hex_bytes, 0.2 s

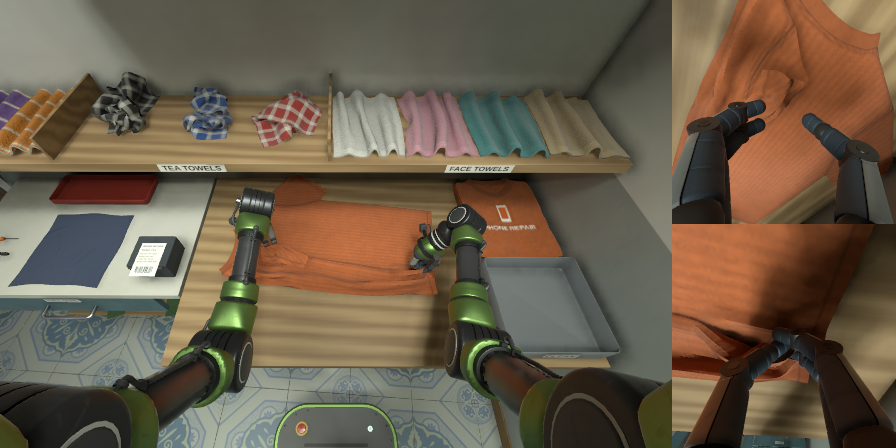R 267 869 450, 0 100 0, 98 0 19, 0, tips 0 -1 144, 12 -4 144, -12 6 148. L -215 797 530, 0 100 0, -39 0 92, 40, tips 0 29 145, 12 -28 146, -12 -28 146. Base. Head 0 54. Camera 901, 0 82 58, 100 0 0

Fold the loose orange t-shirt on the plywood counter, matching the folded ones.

7ED8017C57E77F981EFFF800800800800800800800800800800800800800800800AF8800800800800800800800800800800800800800800
